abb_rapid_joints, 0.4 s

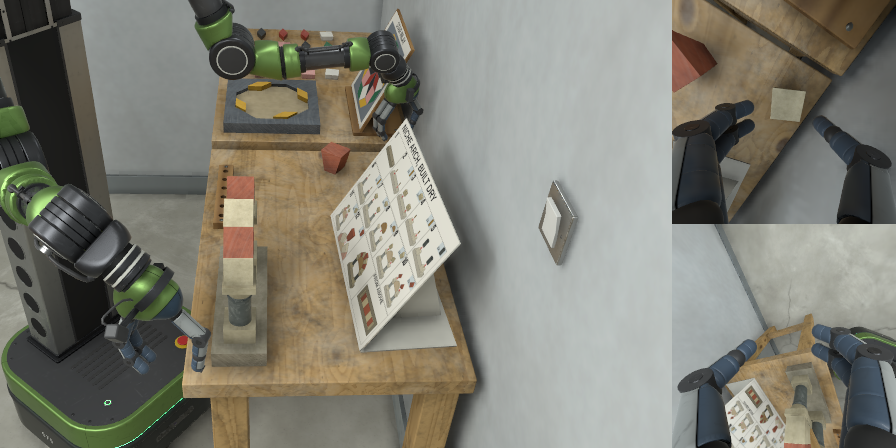R joints 18 25 89 32 -72 139, 692 -349 1017, 22 3 -97, -90 -39 -22, 61, tips 0 -39 145, 12 38 146, -12 38 146. L joints 43 18 79 -15 -60 -156, 477 618 867, 0 -1 -100, 45 89 -1, 64, tips 0 41 145, 12 -40 146, -12 -40 146. Torso joints 693. Base. Camera 1207 -760 1772, -43 66 -62, 81 58 7
T_ROB_R: MoveAbsJ [18.3,25.5,89.1,31.5,-71.7,139.2], vmax, fine, tool0;
T_ROB_R: g_MoveTo 60.6;
T_ROB_R: Set_thumb [0.0,-39.4,145.0];
T_ROB_R: Set_index [11.5,38.3,146.4];
T_ROB_R: Set_middle [-11.5,38.2,146.3];
T_ROB_L: MoveAbsJ [42.6,17.6,79.3,-15.1,-59.9,-156.0], vmax, fine, tool0;
T_ROB_L: g_MoveTo 64.4;
T_ROB_L: Set_thumb [0.0,41.2,145.2];
T_ROB_L: Set_index [11.5,-40.4,146.4];
T_ROB_L: Set_middle [-11.5,-40.3,146.3];
Set_torso [692.6];
Set_base [0.0,0.0,0.0];

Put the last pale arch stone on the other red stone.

T_ROB_R: g_MoveTo 61.0;
T_ROB_R: Set_thumb [0.0,-39.6,145.1];
T_ROB_R: Set_index [11.5,38.7,146.4];
T_ROB_R: Set_middle [-11.5,38.6,146.3];
T_ROB_L: MoveAbsJ [43.4,18.6,74.5,-14.1,-55.7,-157.4], vmax, fine, tool0;
T_ROB_L: g_MoveTo 64.9;
T_ROB_L: Set_thumb [0.0,41.4,145.2];
T_ROB_L: Set_index [11.5,-40.7,146.4];
T_ROB_L: Set_middle [-11.5,-40.6,146.4];
Set_base [0.1,-0.1,0.0];
